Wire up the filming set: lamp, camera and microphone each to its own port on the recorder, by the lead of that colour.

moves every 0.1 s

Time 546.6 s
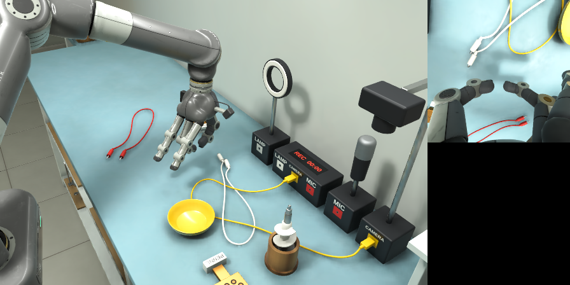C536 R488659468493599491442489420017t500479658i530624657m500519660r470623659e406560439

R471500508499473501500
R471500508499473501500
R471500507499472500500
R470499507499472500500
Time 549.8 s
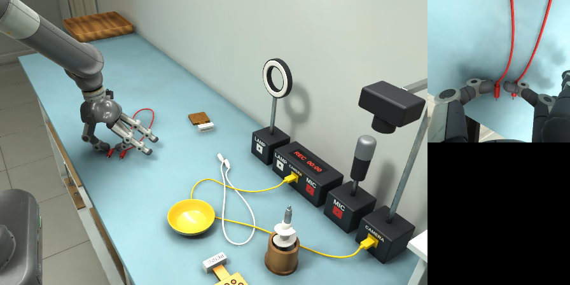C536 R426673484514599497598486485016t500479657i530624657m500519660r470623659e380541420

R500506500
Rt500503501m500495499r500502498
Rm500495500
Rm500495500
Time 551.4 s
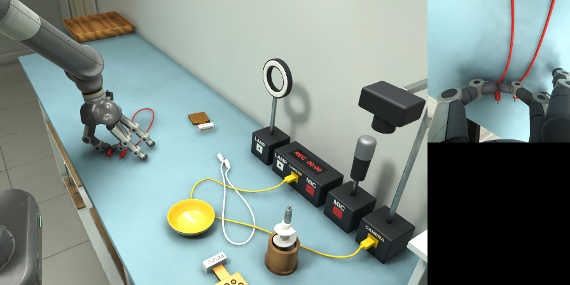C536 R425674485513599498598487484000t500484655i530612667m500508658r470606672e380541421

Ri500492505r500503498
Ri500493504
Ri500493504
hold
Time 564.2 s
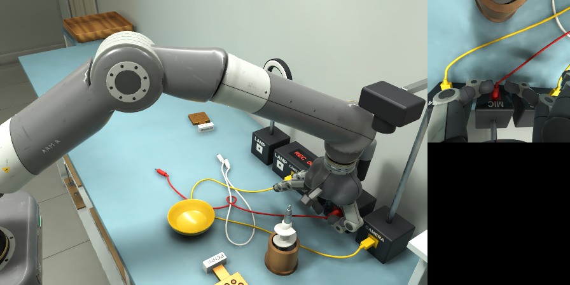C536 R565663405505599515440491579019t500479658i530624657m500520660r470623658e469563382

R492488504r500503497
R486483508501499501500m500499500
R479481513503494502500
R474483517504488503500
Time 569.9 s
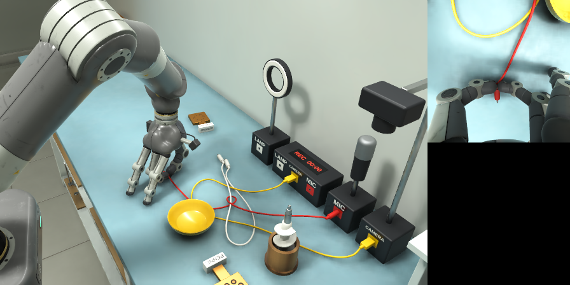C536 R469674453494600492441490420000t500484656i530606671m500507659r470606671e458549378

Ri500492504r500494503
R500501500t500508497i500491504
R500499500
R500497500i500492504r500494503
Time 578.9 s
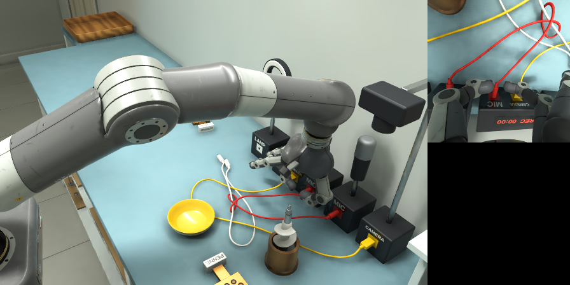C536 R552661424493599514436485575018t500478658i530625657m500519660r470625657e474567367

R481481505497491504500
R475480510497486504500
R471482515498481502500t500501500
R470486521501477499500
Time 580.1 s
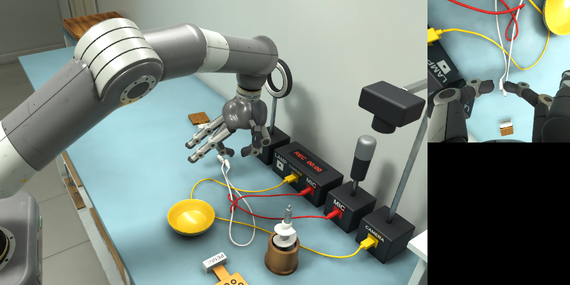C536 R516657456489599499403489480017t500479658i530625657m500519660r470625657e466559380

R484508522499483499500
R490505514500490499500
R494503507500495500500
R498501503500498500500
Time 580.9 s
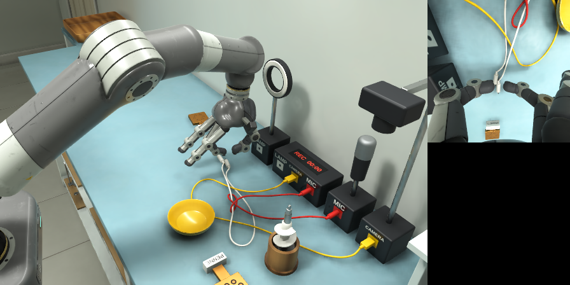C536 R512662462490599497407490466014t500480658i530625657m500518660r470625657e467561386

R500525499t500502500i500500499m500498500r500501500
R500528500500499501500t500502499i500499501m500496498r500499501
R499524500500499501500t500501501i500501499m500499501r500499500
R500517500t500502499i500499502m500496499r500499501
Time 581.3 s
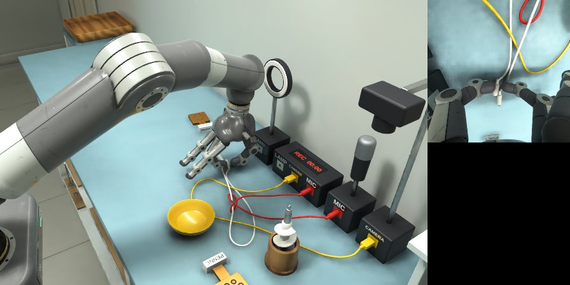C536 R512672462489599496407488465010t500482657i530624657m500515659r470621660e470567387

R500510500t500500501i500501500m500501501r500504496
R500506499r500505496
R500504499
Rt500498502r500502498
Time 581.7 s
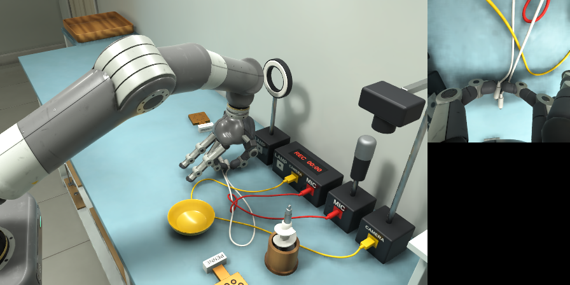C536 R512674462489599496407489464009t500483656i530624657m500515659r470625657e470568388

Rt500503502m500496501
hold
R499504499t500503501m500495500
Rt500500501m500497499r500499501
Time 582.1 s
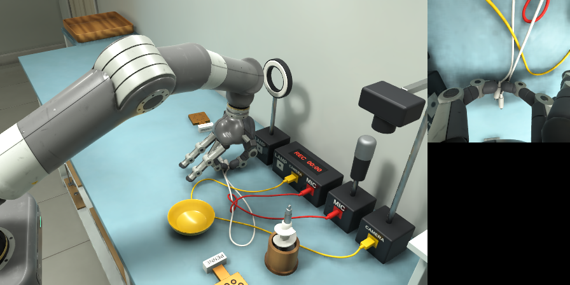C536 R512674462489599496407489464005t500486657i530625657m500514661r470625657e470568388

Rt500501499i500496503m500494497r500496504
Ri500494505r500494505
Ri500494505
Ri500495504r500496503
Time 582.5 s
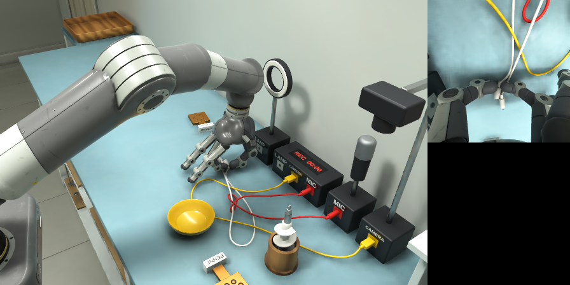C536 R512674462489599496407489464004t500486656i530619662m500513659r470619662e470568388

Rt500502500i500495504m500494498r500494504
Ri500494505m500493497r500493505
Rt500503499i500494505r500492505
Ri500493505m500492497r500493505
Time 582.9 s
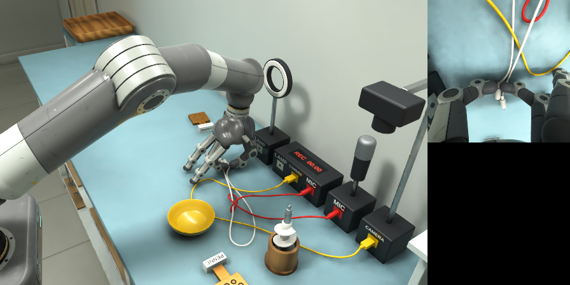C536 R512674462489599496407489464002t500486656i530612667m500511659r470611667e470568388

Rt500504499i500496503m500493497r500494504
Ri500497502m500492497r500495503
Rt500505498i500497502m500492496r500495503
Rt500505498m500491496r500495503
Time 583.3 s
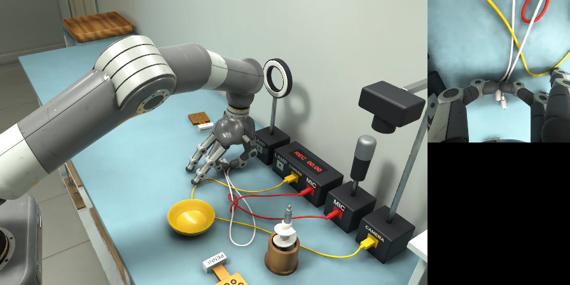C536 R512674462489599496407489464001t500486656i530609669m500510658r470604671e470568388

Rt500506498i500496502m500490495r500495503
Ri500495503r500495503
Rt500507497i500494503m500489494r500494503
Ri500493504
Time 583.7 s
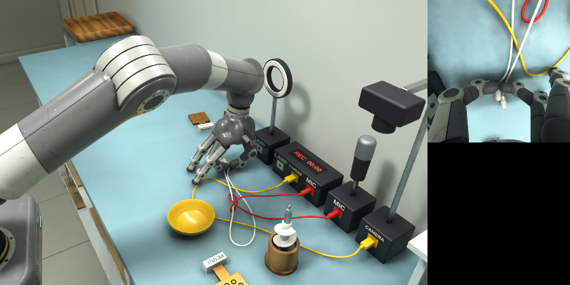C536 R512674462489599496407488465000t500487656i530606670m500510659r470601673e470568388

R500503499
R500501500t500504499i500493504m500493497
R500499500t500502500i500496502m500496499r500501499
R500498500i500501499m500497499r500506497
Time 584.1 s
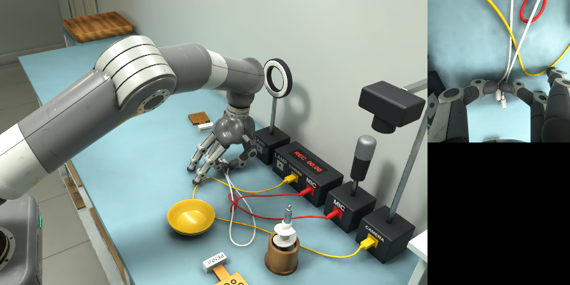C536 R512673462488599496407487465001t500486657i530604672m500510659r470600674e470568388

R501496500i500505497m500496498r500509495
R501493499t500503499m500495498
R501490498500502500500i500499501m500495497r500499500
R501486496500505500500i500494503r500494503
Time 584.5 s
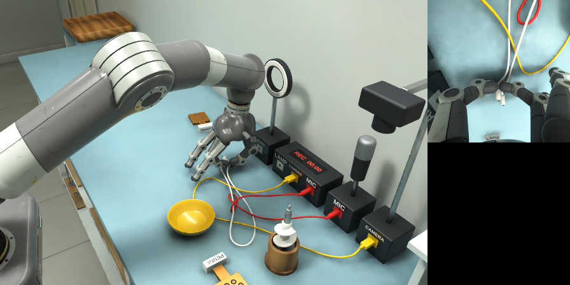C536 R512670461489599496407488467001t500486657i530607670m500510660r470605671e470566387

R503483493500510499500i500493504m500494497r500492505
R504482489500517499500i500494503r500493504
R506482485500522499500t500504498i500494503m500493497r500494503
R509484482500526499500t500505497i500495502m500492495
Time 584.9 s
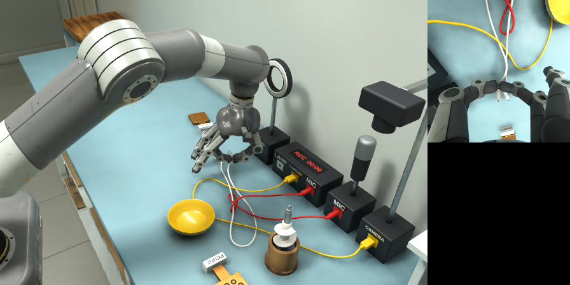C536 R514662456490599499401490494000t500486658i530599675m500510660r470597675e467560383

R511487482500528497500t500506497i500496502m500490495r500497501e494486483
R512491483500528495500t500507497i500497501m500489494e493486486
R515495484500527494500t500508496m500488493
R517498486499527493500m500487492
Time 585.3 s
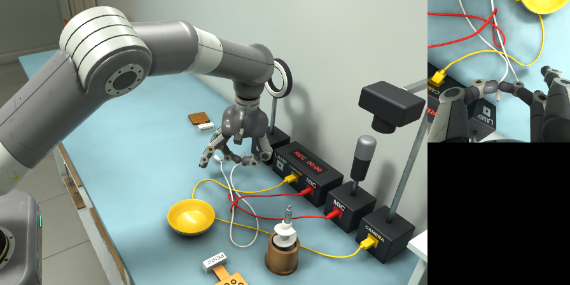C536 R520659449498600502407497536000t500487658i530595676m500510660r470595676e463554377

R518501488499526492500t500508495
R519504490498524492500
R519508492498521492500
R519511495498518493500
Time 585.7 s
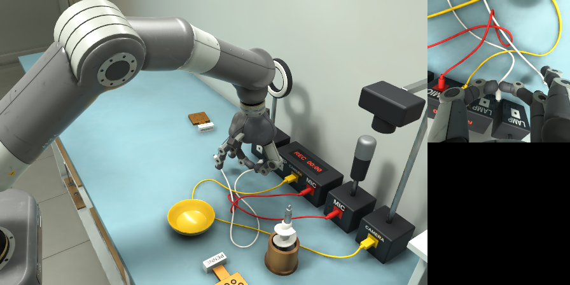C536 R529662445509600498425508566000t500487658i530595676m500510660r470595676e461552379

R517512498498515495500
R514510500498510496500
R510508501499505497500
R506504501t500507496m500488493
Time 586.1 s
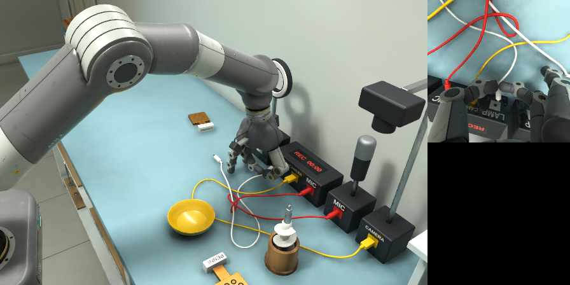C536 R535666444514599494435513575000t500487658i530595676m500510660r470595676e463555384

R503501501500501500500t500505498i500499501m500492496r500499501
Rt500504498m500494497
hold
hold
hold
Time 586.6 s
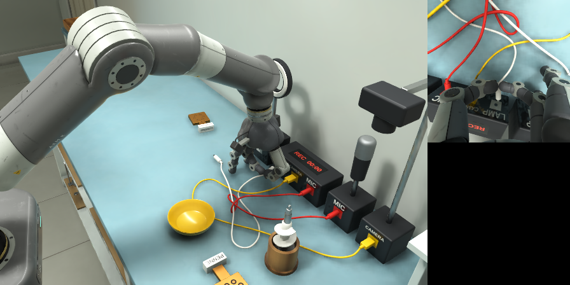C536 R535666445513599494435513575000t500487658i530594677m500510660r470594677e463556384

R501498501498502500500
R502497502497504501500
R503497503498504501500
R503498502498504501500
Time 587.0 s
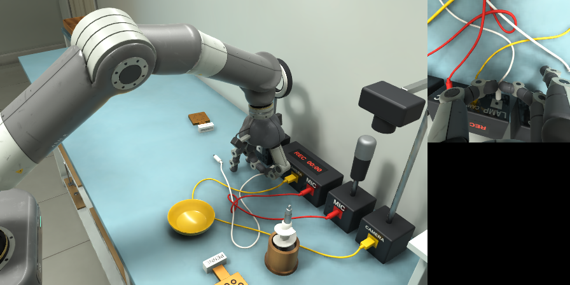C536 R536665445512599491439515578000t500487658i530594677m500510660r470594677e463558387

R502497502497504501500
R502498503498503501500
R502500501
R502501500
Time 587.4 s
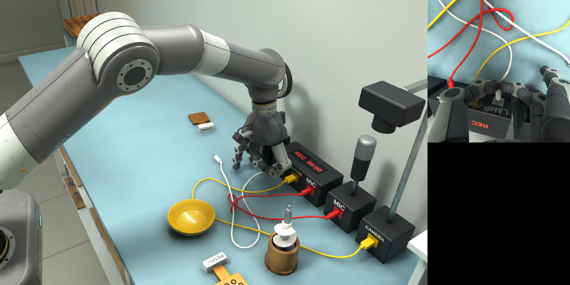C536 R537664446510599488442516580000t500487658i530594677m500510660r470594677e464560390

R502502501
R502502502
R502502501
R502502501
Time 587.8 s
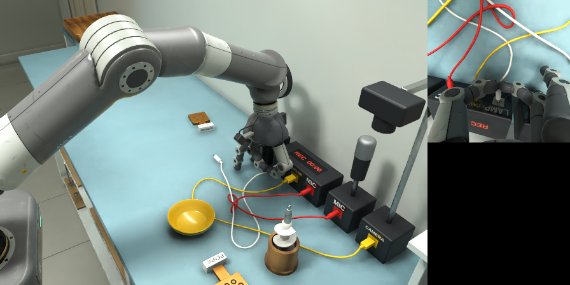C536 R538665446510599488442516580000t500487658i530594677m500510660r470594677e465561390

R502502501
R502501501
R502500501
R502500501i500501499r500501499
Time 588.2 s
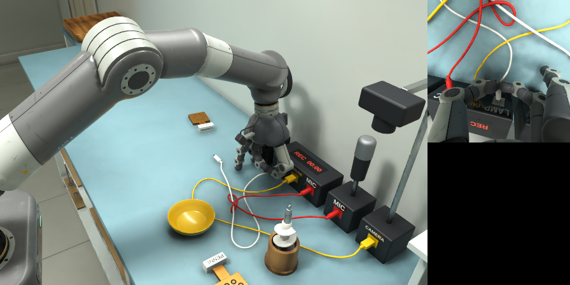C536 R538666447510599488442516580000t500487658i530594677m500510660r470594677e465562391

Rt500505497m500492495
Rt500506497m500490495
R501499501t500507496m500489494
Rt500508496m500488493
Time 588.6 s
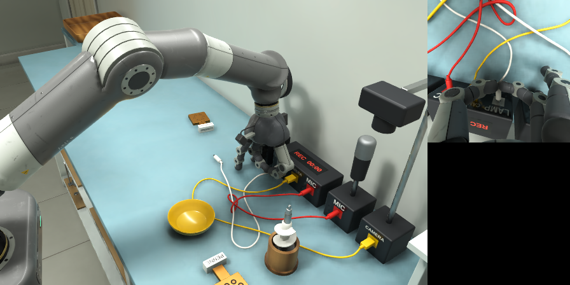C536 R539666447510599488442516580000t500487658i530595676m500510660r470595676e465562391

Rt500511493i500502499m500482489r500502499
R500499502500499500500t500516489m500474482
R500499504501497499500t500517489i500501500m500474481r500501500
R500499505502495499500m500475482
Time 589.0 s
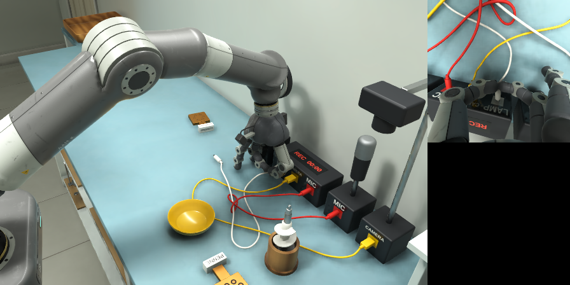C536 R538666447511599488440516579000t500487658i530596675m500509660r470596675e465562391

R501499505502494499500t500515490m500478485
R502499506502494499500t500513492i500502499m500481488r500502499
R504499506502494499500t500511494i500505498m500484491r500504498
R505499506t500509495i500507496m500488493r500507496
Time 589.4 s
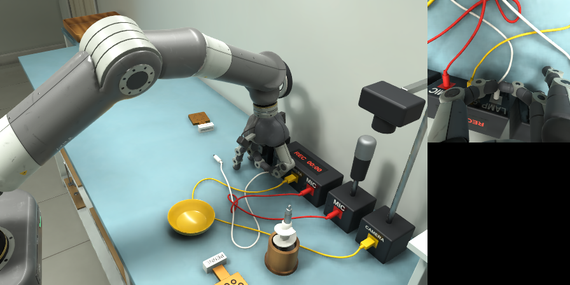C536 R539666448513599492435514575000t500487659i530598675m500509660r470598675e465561389

R506499507t500507496i500508495m500491495r500509495
R507499508t500504497i500509494m500495497r500510494
R507499507i500510494r500510494
Rt500505497i500508495m500493496r500508495
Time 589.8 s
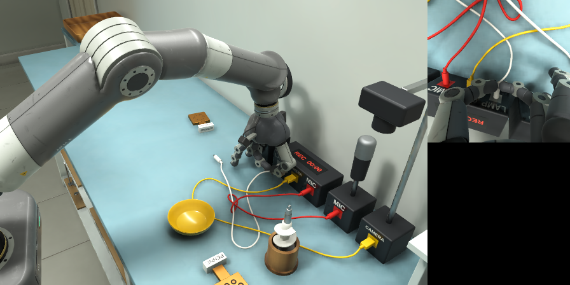C536 R540665449513599492434514574002t500486659i530609668m500511661r470609668e466562389

Rt500506497i500505497
Rm500490495
Rt500507497m500489495
Rm500488494
Rt500508496i500499501r500499501
R503501503i500498501m500487493
R501500501
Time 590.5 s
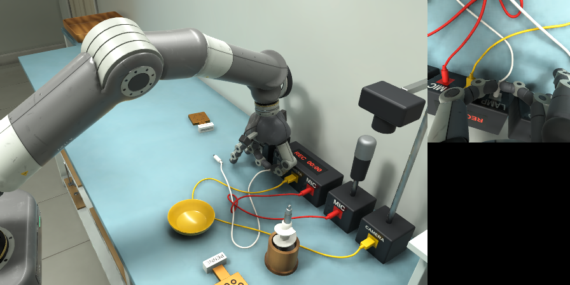C536 R540665449513599492434514574002t500486659i530613666m500512661r470613666e466562390

R499500500i500499501r500499501
R498500500t500504497i500505497m500493495r500503497
R498500500t500498499i500509493m500501498r500509493
R498499499t500495499i500511491m500505499r500511491
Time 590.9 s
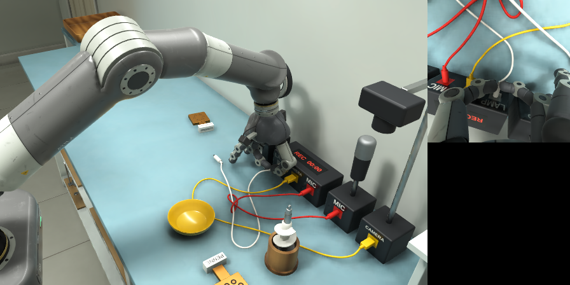C536 R540665449513599492434515574003t500485658i530617664m500512661r470616664e465561389

R497497499m500506499
R498495499t500496500m500505500r500504496
R496493499501499500500t500496500m500504500
R491488499502499501500
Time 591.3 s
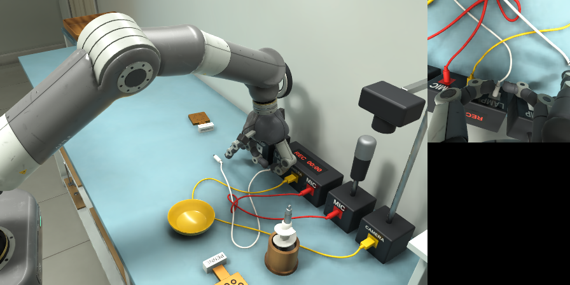C536 R538663449513599493433514573014t500481658i530624657m500518660r470624657e464559388

R485484500503497502500
R478484503505494503500
R474486505506490505500
R474490507506485506500
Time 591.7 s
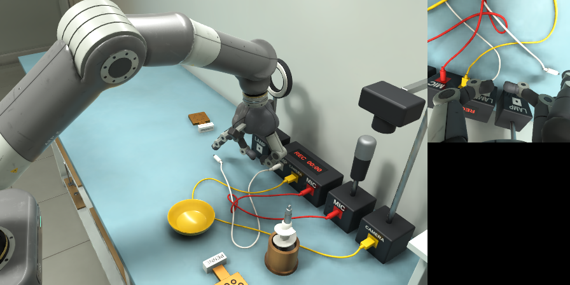C536 R529657450509600501426506567017t500479658i530624657m500519660r470624657e460552382

R478495510505479506500
R483498511503475505500
R486500512501473504500
R487500513501472503500
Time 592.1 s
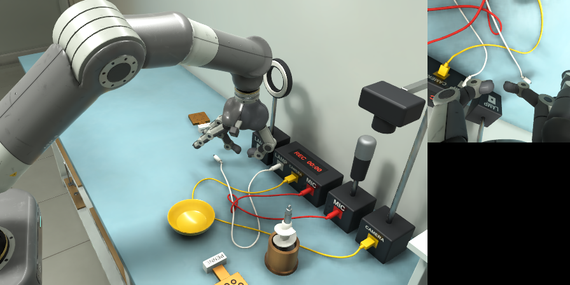C536 R521655455500600507407498537017t500479658i530624657m500519660r470624657e461553379

R487500514500471503500
R487502513499472502500e509512505
R485504514498472502500
R483506515497472502500
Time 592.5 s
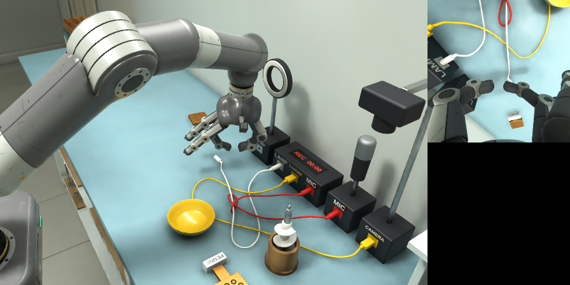C536 R515656461494600505400494494017t500479658i530624657m500519660r470624657e465557381

R481507516497473502500
R483508514496476501500
R487506510496480500500
R490504507498487500500
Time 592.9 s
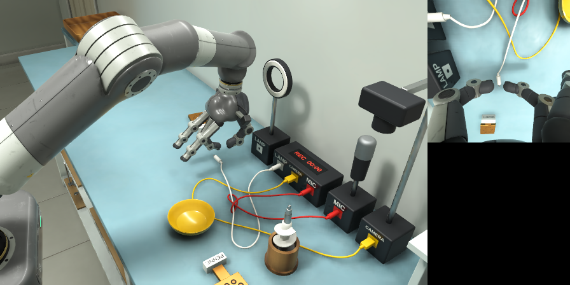C536 R508659467492600497409491458017t500479658i530624657m500519660r470624657e465561388

R494503504499493500500
hold
R500500500500499500500
hold
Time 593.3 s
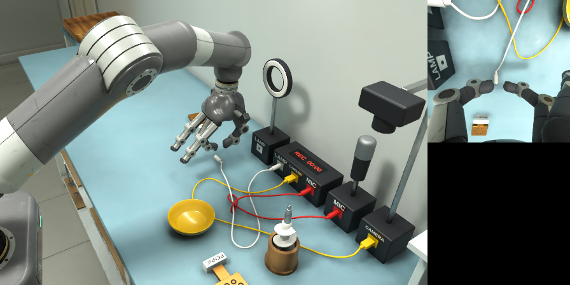C536 R506660468492600495413491452017t500479658i530624657m500519660r470624657e465561389

hold
hold
R500508500t500502500m500499500
R501516499500499501500t500505499i500497503m500495498r500498502
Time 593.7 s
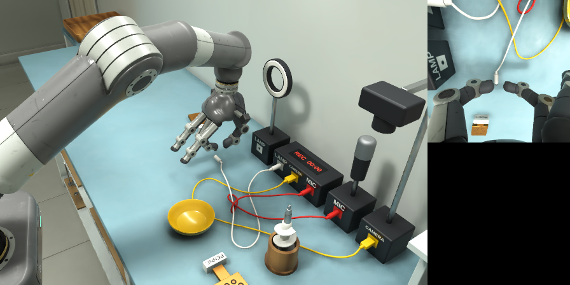C536 R506661468492600495413491452017t500479658i530624657m500519660r470624657e466561389

R502524499499497501500t500503499i500500501m500498499r500500501
R502527499499497501500t500505498i500495504m500494497r500497503
R500523499t500499501i500501499m500501501r500501500
R500516499i500503497
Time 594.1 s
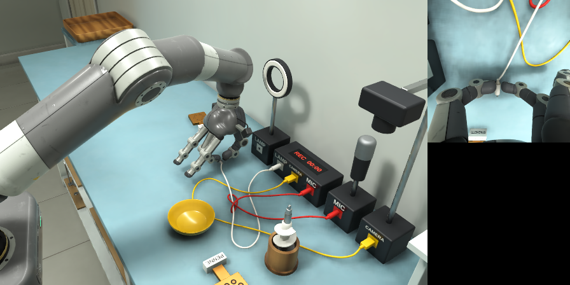C536 R507672468491599494414489449008t500483657i530619662m500514658r470623658e469567391

R500510499i500505496
R500506500i500505496
R500504500i500503497
Rt500498502
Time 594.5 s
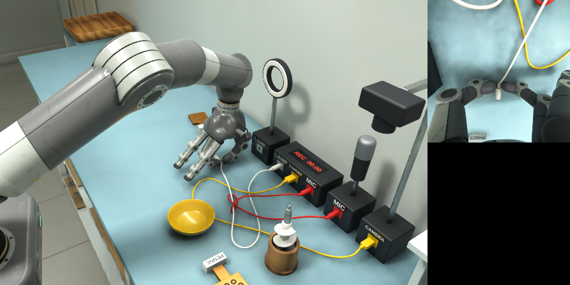C536 R507674468491599494414490449011t500483656i530623658m500517660r470624657e469568391

R499503500t500497502i500502498
Rt500501502i500502498m500496500
Rt500503502
Rm500495501
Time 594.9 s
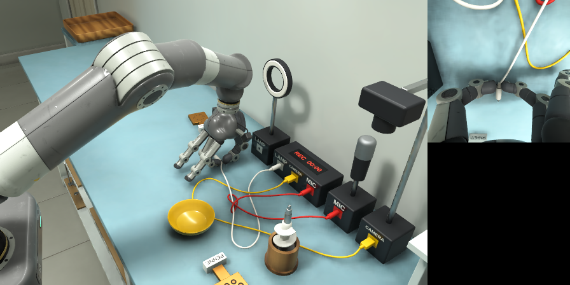C536 R507674468492600495414490449007t500484656i530622660m500514660r470624657e469568391

Rt500503501i500503497m500495500
Rt500503501m500499500
Rt500499501m500498499
Rt500502499i500501499m500492496r500496504
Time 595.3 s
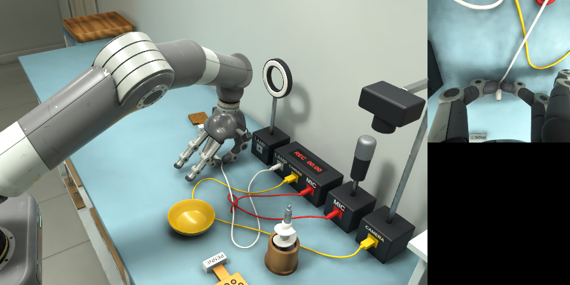C536 R507674468492599495414490449003t500486657i530621660m500513660r470624657e469568391

Rt500505497i500497502m500487493r500493506
Rt500506497i500494505m500487493r500493506
Rt500507497i500493505m500488493r500492506
Ri500495503r500492506
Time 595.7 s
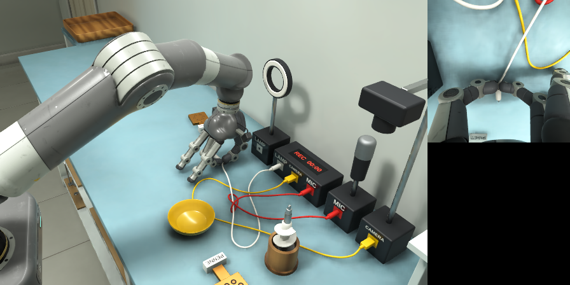C536 R507674468492599495414490449000t500486656i530613667m500510659r470617664e469568391

Ri500496503r500492506
Ri500493504m500488494r500492505
Rr500493505
Ri500497502r500494503
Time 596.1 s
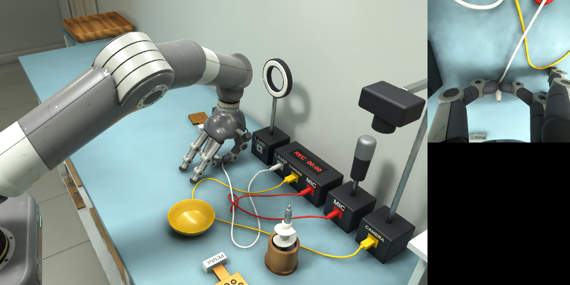C536 R507674468492599495414490449000t500486657i530605671m500509659r470607671e469568391

Ri500495503m500488493r500496502
R498501499r500499501
R499500499i500498501r500495503
R499498500i500498501r500497501
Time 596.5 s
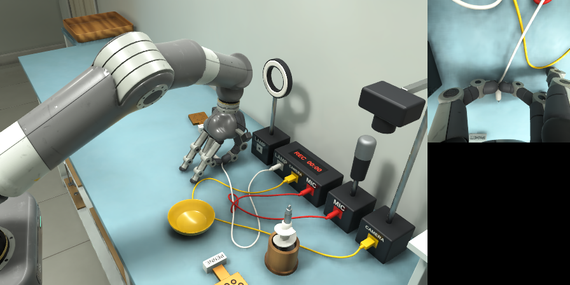C536 R507674467491599494414489449000t500486657i530603673m500509659r470604672e469568391

R500496500t500508496i500498501r500501499
R500494500i500497501r500498501
R500492500r500496502
R500490500500503500500i500497501m500487493r500496502
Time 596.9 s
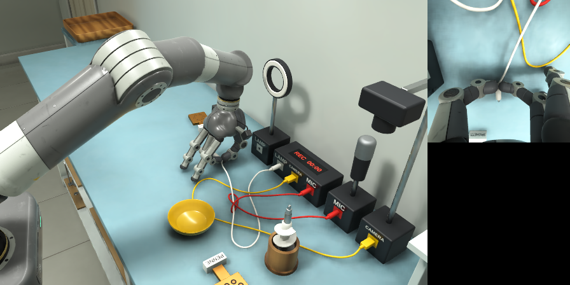C536 R507671468491599494414489450000t500486657i530600674m500509659r470601674e469567391

R501487499500507500500i500496502r500497501
R502486498500513500500
R502486497500518499500i500496501r500497501
R502489496500522499500r500496501
